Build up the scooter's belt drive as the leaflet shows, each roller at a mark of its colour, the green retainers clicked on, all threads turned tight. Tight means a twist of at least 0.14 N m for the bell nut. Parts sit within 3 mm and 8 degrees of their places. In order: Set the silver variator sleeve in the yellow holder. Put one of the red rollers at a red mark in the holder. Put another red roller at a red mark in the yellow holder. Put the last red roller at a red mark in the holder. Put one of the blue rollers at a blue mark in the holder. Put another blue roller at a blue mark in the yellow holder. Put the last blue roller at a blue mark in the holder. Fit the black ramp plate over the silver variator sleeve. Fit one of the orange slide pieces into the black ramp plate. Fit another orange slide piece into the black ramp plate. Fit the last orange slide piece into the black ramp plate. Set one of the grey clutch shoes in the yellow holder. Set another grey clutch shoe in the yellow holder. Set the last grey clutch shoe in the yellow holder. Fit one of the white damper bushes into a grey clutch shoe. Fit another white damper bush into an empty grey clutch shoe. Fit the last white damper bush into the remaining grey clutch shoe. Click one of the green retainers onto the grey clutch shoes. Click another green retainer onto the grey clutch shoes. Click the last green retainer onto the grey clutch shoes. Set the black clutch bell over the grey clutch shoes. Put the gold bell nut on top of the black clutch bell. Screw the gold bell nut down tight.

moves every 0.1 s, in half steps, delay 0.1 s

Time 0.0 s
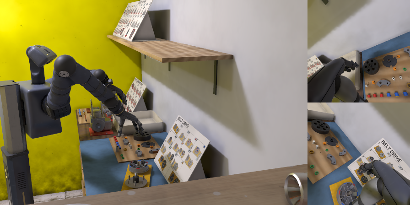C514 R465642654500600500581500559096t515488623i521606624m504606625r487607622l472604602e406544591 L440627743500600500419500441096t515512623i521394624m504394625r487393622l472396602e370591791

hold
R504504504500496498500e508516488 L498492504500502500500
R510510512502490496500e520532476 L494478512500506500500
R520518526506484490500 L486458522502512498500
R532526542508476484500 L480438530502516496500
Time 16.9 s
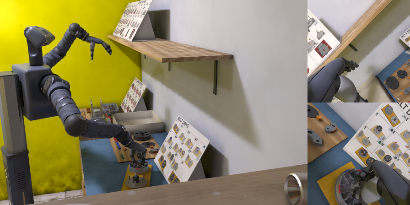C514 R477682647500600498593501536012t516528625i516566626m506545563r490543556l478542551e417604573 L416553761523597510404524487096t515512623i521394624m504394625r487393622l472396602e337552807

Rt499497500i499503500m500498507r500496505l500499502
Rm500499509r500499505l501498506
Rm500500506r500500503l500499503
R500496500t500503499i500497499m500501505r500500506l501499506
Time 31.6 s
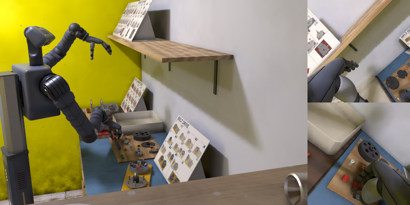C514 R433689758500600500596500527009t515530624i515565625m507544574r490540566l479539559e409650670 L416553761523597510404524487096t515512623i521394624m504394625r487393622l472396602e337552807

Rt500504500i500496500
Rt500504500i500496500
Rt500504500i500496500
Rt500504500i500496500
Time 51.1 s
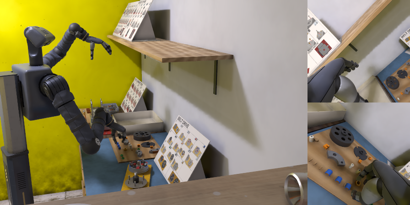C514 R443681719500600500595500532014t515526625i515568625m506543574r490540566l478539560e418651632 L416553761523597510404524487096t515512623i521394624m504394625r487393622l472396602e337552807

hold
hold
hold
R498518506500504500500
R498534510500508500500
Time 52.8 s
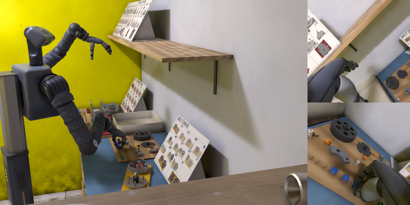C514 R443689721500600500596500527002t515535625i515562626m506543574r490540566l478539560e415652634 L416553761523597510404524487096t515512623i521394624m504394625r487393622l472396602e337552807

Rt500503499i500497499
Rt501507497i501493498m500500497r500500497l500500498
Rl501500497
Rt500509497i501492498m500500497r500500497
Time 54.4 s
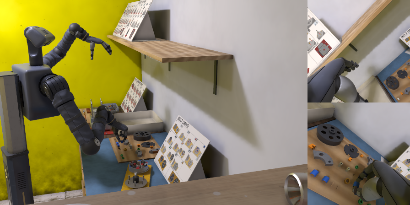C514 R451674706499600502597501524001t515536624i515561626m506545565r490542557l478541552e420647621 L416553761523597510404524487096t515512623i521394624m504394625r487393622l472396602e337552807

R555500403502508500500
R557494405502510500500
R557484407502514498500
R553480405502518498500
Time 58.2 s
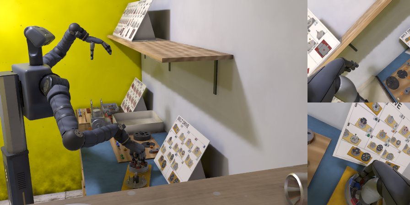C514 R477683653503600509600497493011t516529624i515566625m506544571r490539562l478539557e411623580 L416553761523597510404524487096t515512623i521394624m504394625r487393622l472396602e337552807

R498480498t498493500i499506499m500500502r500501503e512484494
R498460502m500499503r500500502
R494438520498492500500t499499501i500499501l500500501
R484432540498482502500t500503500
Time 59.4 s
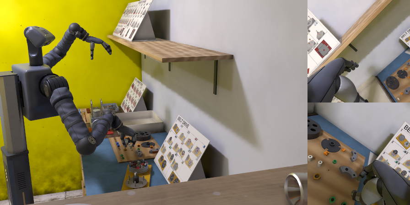C514 R459674695501600508597497524015t515526624i515568626m507543574r490540566l479539560e420641607 L416552760523597510404524487096t515512623i521394624m504394625r487393622l472396602e337552807

R453504602500494500500
R453504600500496500500
R453504594498496500500
R453506586494496502500e497520594
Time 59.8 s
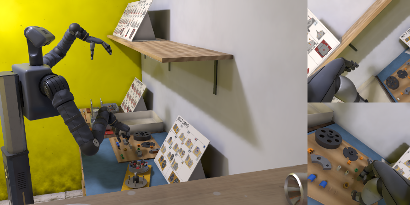C514 R448675717501600507596498527014t515526624i515567626m507543574r490540566l479539560e418650629 L416553761523597510404524487096t515512623i521394624m504394625r487393622l472396602e337552807

R459514568490494500500
R468522548490494500500
R480526526
R490524510498498500500
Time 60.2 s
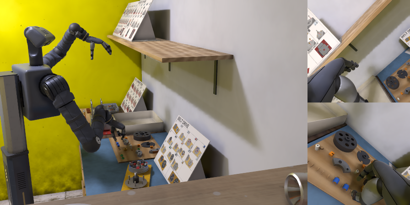C514 R441679728500600500595500531014t515526624i515567626m507543574r490540566l479539560e417652642 L416553761523597510404524487096t515512623i521394624m504394625r487393622l472396602e337552807

R498514500
hold
hold
hold
R498518506500504500500
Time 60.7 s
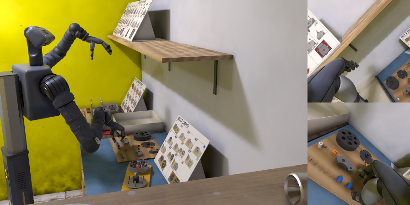C514 R441681729500600500595500531014t515526624i515567626m507543574r490540566l479539560e416652642 L416553761523597510404524487096t515512623i521394624m504394625r487393622l472396602e337552807

R496536510500508502500
R498536508
R500526504500502500500
R500514502
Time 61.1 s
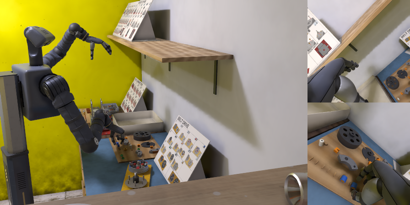C514 R441687730499600500596501528014t515526624i515567626m507543574r490540566l479539560e413653643 L416553761523597510404524487096t515512623i521394624m504394625r487393622l472396602e337552807

hold
hold
Rt500503500i500495500
Rt500504500
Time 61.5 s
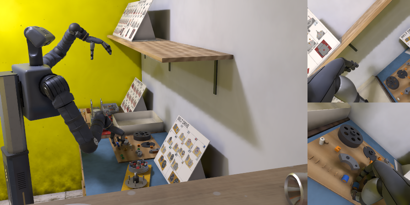C514 R440689730499600500596501527013t515526624i515566626m507543574r490540566l479539560e413654643 L416553761523597510404524487096t515512623i521394624m504394625r487393622l472396602e337552807

Ri500494500
Rt500503501i500494500
Rt500503501i501494500
Rt500504500i501494500
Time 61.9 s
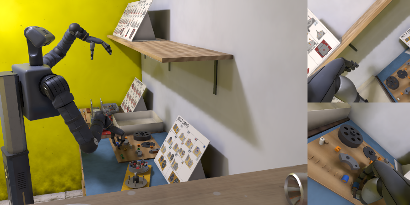C514 R440689730499600500596501527005t515531625i516559626m507543574r490540566l479539560e413654643 L416553761523597510404524487096t515512623i521394624m504394625r487393622l472396602e337552807

Rt500506500i501494500
Rt500504499i500496499
Rt501508498i501492497m500500498r500500498l500500498
Rt501509497m500500497r500500497l501500497
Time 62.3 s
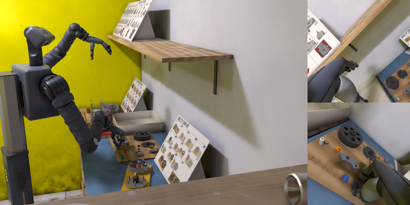C514 R440688730499600500596500527003t515532625i516557626m507543574r490540565l479539559e413654643 L416553761523597510404524487096t515512623i521394624m504394625r487393622l472396602e337552807

Rt501511497i502490497m500500497
Rm500500497r500500497l501501497
Rm500500497r500500497
hold
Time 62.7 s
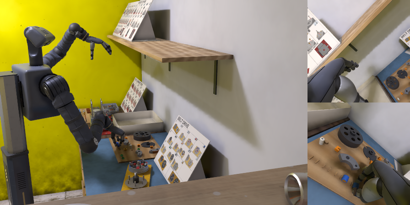C514 R440689730499600500596500527002t515533625i516557626m507544570r491540561l479540555e413654643 L416553761523597510404524487096t515512623i521394624m504394625r487393622l472396602e337552807

Rm500500497r499500497l500500498
R500498500
R500478498m500500497r500501498l500501498
R504454492
R518434472500500502500e528486486
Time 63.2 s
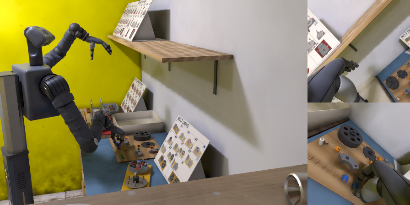C514 R441685730500600500596500527002t515533625i516557626m507544566r490540559l479541553e414653643 L416553761523597510404524487096t515512623i521394624m504394625r487393622l472396602e337552807

R532426450500498504500t502510498m500501498r499501499e538478466
R545436426500496504500e537476440
R555454409500494506500e533472418
R559468401498490506500
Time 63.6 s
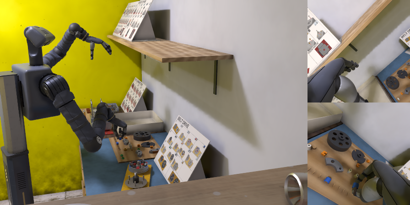C514 R448671717497600500596503529003t515533625i516557626m507545564r490541558l479541553e422648631 L416553761523597510404524487096t515512623i521394624m504394625r487393622l472396602e337552807

R559478401498488506500
R557488399500486506500
R555492397500484506500
R553496393498476504500
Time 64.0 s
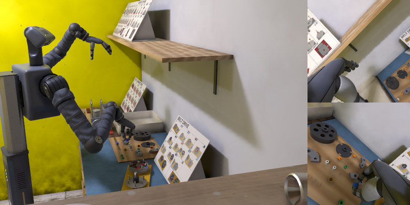C514 R461667695492600499592507539003t515533625i516557626m507545564r490541558l479541553e425637607 L416553761523597510404524487096t515512623i521394624m504394625r487393622l472396602e337552807

R551498394498468502500
R545500392500460500500
R539502394502456500500
R531502410504462496500e497358420
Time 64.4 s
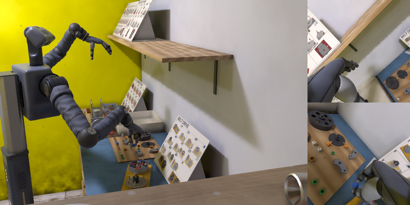C514 R472667671492600496579509561003t515533625i516557626m507545564r490541558l479541553e424613582 L416553760523597510404524487096t515512623i521394624m504394625r487393622l472396602e337552807

R523500428506472494500e497380448
R519502440504476496500e482440466
R521510436504478494500e460500474
R527522422506484492500
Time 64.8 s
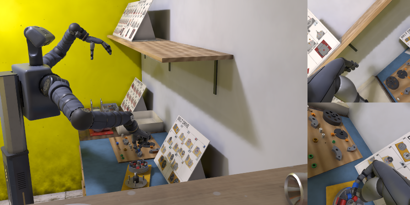C514 R478667656496600498563504577003t515533625i516557626m507545564r490541558l479541553e420598573 L416553761523597510404524487096t515512623i521394624m504394625r487393622l472396602e337552807

R523534428506490492500
R514542456
R506538484500498498500
R502524498
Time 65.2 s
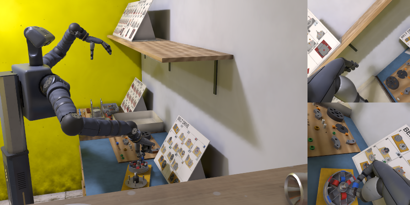C514 R482675644500600502559498581003t515533625i516557626m507545564r490541558l479541553e414603571 L415552760523597510404524487096t515512623i521394624m504394625r487393622l472396602e337552807

R500514500
R498510500
R498506500
hold
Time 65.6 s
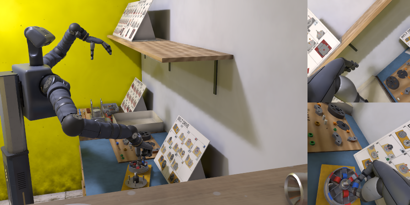C514 R482678644501600501558499581003t515533625i516557626m507545564r490541558l479541553e415603572 L416553761523597510404524487096t515512623i521394624m504394625r487393622l472396602e337552807

hold
hold
R500502500500498500500
R502504498
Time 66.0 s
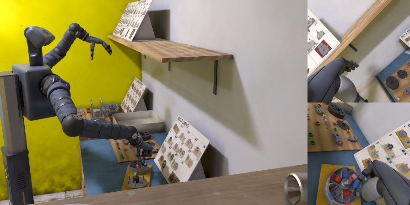C514 R482678644501600501558499581003t515533625i516557626m507545564r490541558l479541553e415603572 L416553761523597510404524487096t515512623i521394624m504394625r487393622l472396602e337552807

R502506498500498500500
R500508500
R500510502
R500514500
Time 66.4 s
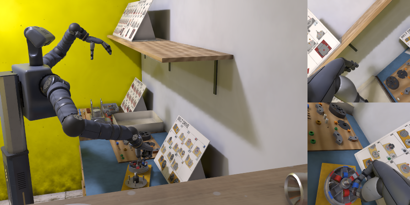C514 R483680643501600501557499582003t515533625i516557626m507545564r490541558l479541553e415604572 L416553760523597510404524487096t515512623i521394624m504394625r487393622l472396602e337552807

R500514500
R498514500
R500508500
hold
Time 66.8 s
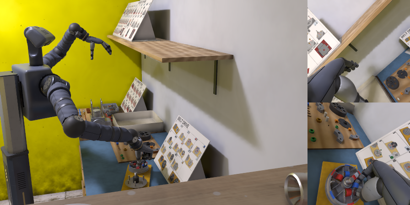C514 R483683644501600501557499582003t515533625i516557626m507545564r490541558l479541553e415605573 L416553761523597510404524487096t515512623i521394624m504394625r487393622l472396602e337552807

hold
Rt502507498i501492497
Rt501502499i500497499
Rt500499500i500501500
Rt500498500i500502500
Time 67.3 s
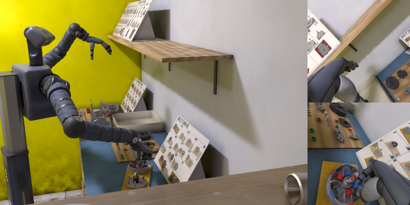C514 R483683644501600501557499582004t515532625i516558626m507545564r490541558l479541553e415605573 L416553761523597510404524487096t515512623i521394624m504394625r487393622l472396602e337552807

Rt500497500i500503500
Rt501495500i500504500
Rt501493500i499508499m500501503r500499504l500498502
Rt501493500i499508499m500501504l501498503
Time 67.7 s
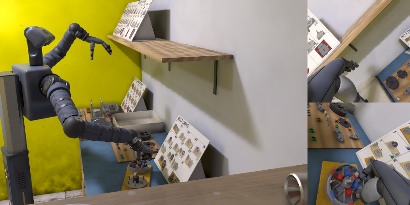C514 R483683643501600501557499582007t515531625i516560626m507545564r490541558l479541553e415605573 L416553761523597510404524487096t515512623i521394624m504394625r487393622l472396602e337552807

Ri498508499m500500505l500499505
Rt501494500m500498506r500500502
R498498500t501491500i499507500r500500502l500500503
R498482502m499499504r500500502
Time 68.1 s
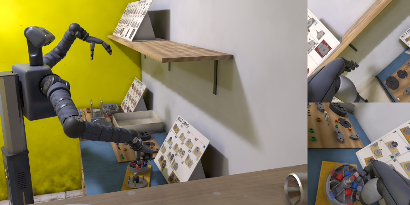C514 R483683643501600501557499582012t515528624i515567624m507544571r490540562l478539558e415605573 L416553761523597510404524487096t515512623i521394624m504394625r487393622l472396602e337552807

R496460504t501495501i500503501r500500503l501500502
R490438518502502498500t500505500i501497500l501500501
R478432536502506498500t500511499i501492499m500500497r500500499l501500498
R467454562502510498500t499501500i500499500m500500501r500500501l500500501
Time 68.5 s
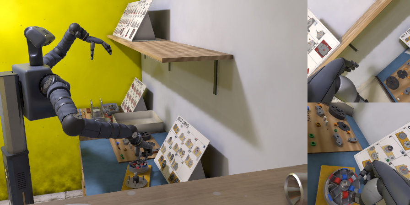C514 R481673646501600502558497581016t516525624i515570625m506543573r490540565l479539559e414602571 L416553760523597510404524487096t515512623i521394624m504394625r487393622l472396602e337552807

R455482582504514498500t500502500i500498500m500500501r500500501l500500499
R451502592504516498500t499497501i499501501l500500501
R451514594504514498500t500502500i500498500
R455518596504512498500t500507499i500494499m500500498r500500497l500500498
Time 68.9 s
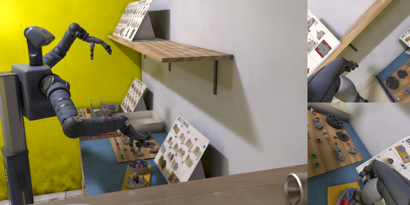C514 R471670664503600504566495575013t515527624i515568625m506543573r490540566l479539559e415612576 L416553761523597510404524487096t515512623i521394624m504394625r487393622l472396602e337552807

R453518596502512500500t500499500i500499500m500501501r500500501l500500501
R453516598502512500500r500500501l500500501
R455514598500512500500
R457510598500512500500m500500501
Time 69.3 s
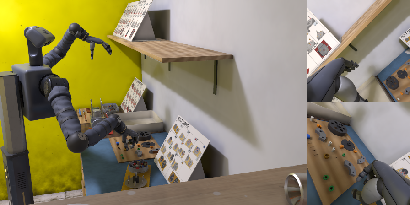C514 R461674685504600505573494568013t515527624i515567625m506544574r490540566l478539560e413636593 L416552760523597510404524487096t515512623i521394624m504394625r487393622l472396602e337552807

R457508598500514500500
R457506600498518502500
R457502600498522502500
R459498600498526502500
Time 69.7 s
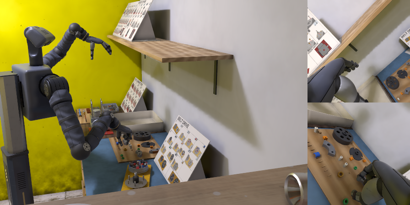C514 R451675707503600504581495559014t515526624i515567625m506544575r490540566l478539560e410652619 L416553760523597510404524487096t515512623i521394624m504394625r487393622l472396602e337552807

R459496600496530504500
R461498594496532504500
R463504586498532502500e493502606
R471516566498526502500e501494576
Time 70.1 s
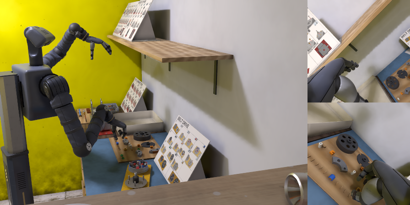C514 R442675729501600501592499539014t515526624i515567625m506544575r490540566l478539560e405657647 L416553761523597510404524487096t515512623i521394624m504394625r487393622l472396602e337552807

R482524546498520502500e491498554
R490526526500512502500
R494524512
hold
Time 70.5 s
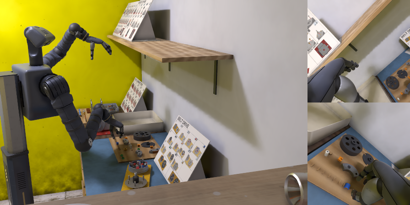C514 R438680737500600499596500527014t515526624i515567625m506544575r490540566l478539560e403656654 L416553761523597510404524487096t515512623i521394624m504394625r487393622l472396602e337552807

hold
hold
R500520506
R500536510
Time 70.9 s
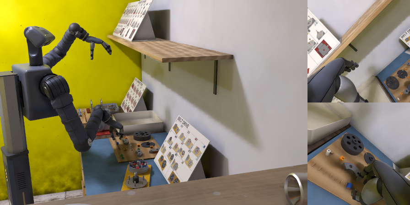C514 R438681738500600500596500527014t515526624i515567625m506544575r490540566l478539560e402657654 L416553761523597510404524487096t515512623i521394624m504394625r487393622l472396602e337552807

R498536508
R500526504
R500514500
R500504500502500500500
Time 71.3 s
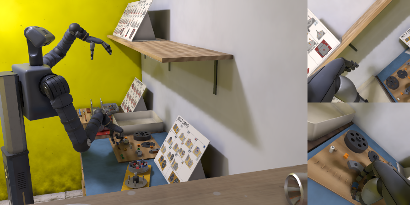C514 R438689739500600500596500527014t515526624i515567625m506544575r490540566l478539560e401657654 L416553761523597510404524487096t515512623i521394624m504394625r487393622l472396602e337552807

hold
Rt500504500i500496500
Rt500505500
Rt500505500i500495500
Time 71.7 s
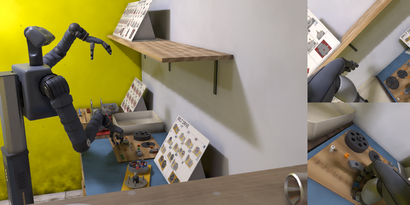C514 R438689739500600500596500527011t515528624i515565625m506544575r490540566l478539560e401657654 L416553761523597510404524487096t515512623i521394624m504394625r487393622l472396602e337552807

Rt500504500i500495500
Rt500504500i500495500
Rt500504500i501495500
Rt500502500i500498500
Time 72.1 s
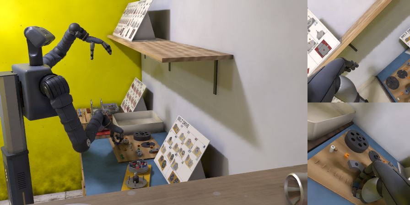C514 R438689739500600500596500527004t515533624i516560626m506544575r490540566l478539560e401657654 L416553761523597510404524487096t515512623i521394624m504394625r487393622l472396602e337552807

Rt500503499i500496499m500500499r500500499l501500499
Rt501507497i501493497m500500497r500500497l501500497
hold
Rt500508498i501492498m500500497r500500497l501500497
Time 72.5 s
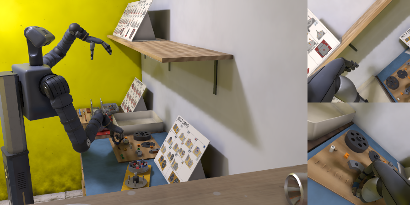C514 R438689739500600500596500527002t515534624i516558625m506544573r490540564l479539558e401657654 L416553761523597510404524487096t515512623i521394624m504394625r487393622l472396602e337552807

Rm500500497r500500497l501500498
Rm500500497l500500498
R500496500t501508498m500500497r500500497l500500498
R500478498
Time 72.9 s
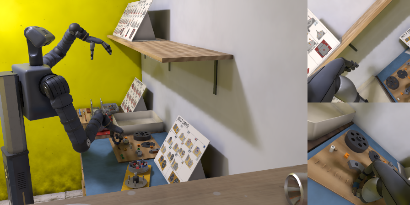C514 R438689739500600500596500527002t515534624i516558626m506544569r490540561l479539555e401657654 L416553761523597510404524487096t515512623i521394624m504394625r487393622l472396602e337552807

R502456494500496500500m500500497r500501498l500501498
R512438474500486500500e534492476
R524434450500474502500e557486443
R535450422500460502500m500501498r500501499l500501499e563480403
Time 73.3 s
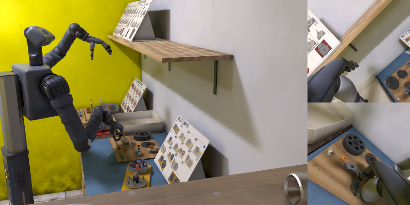C514 R440678736500600500594500534002t515534624i516558626m506544566r490541559l479540553e408655648 L415553761523597510404524487096t515512623i521394624m504394625r487393622l472396602e337552807

R541470404500450502500
R543486398500444504500
R543494398502444504500r499501499
R543498398502444502500
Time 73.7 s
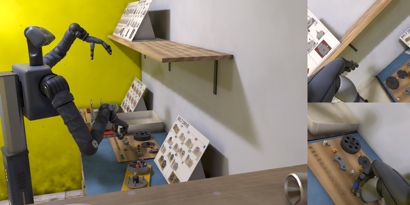C514 R449672715498600500575501567003t515534624i516558626m506545565r490541558l478541552e419647619 L416553760523597510404524487096t515512623i521394624m504394625r487393622l472396602e337552807

R541496398502444504500
R541492396502444506500
R541488396504444506500
R539484396504444506500
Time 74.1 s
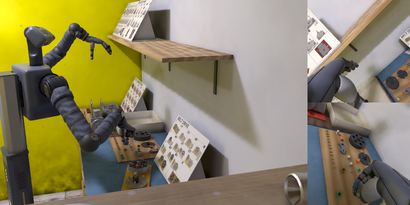C514 R458671692496600500540501592003t515534624i516558626m506545565r490542557l478541552e426623592 L416553761523597510404524487096t515512623i521394624m504394625r487393622l472396602e337552807

R535482394502444504500
R533484394502444504500
R529486394502444506500
R523494394500444506500
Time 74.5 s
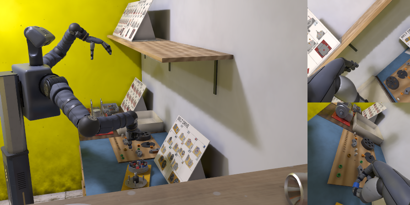C514 R466667669493600500499500600003t515534624i516558626m506545565r490542557l478541552e428603581 L416553761523597510404524487096t515512623i521394624m504394625r487393622l472396602e337552807

R519504396500446504500
R513520408500452504500
R509536426500462504500
R504546454500476502500
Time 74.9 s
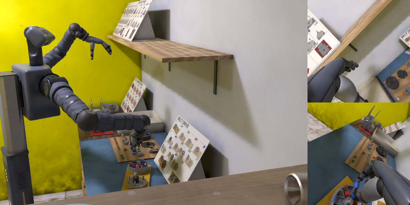C514 R471669648492600498463499593003t515534624i516558626m506545565r490542557l478541552e428603580 L416553760523597510404524487096t515512623i521394624m504394625r487393622l472396602e337552807

R500544478498488502500
R498530494
R498516500
R498508500
